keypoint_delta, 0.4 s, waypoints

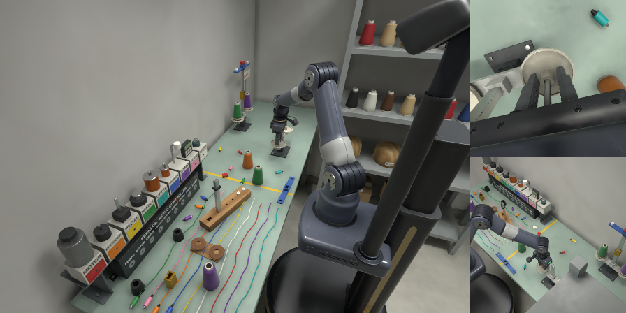R 217 713 1167, 0 100 0, -39 0 -92, 30. Base. Camera 830, -1 57 82, 100 2 0

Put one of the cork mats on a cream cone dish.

R500484500501500505498500497
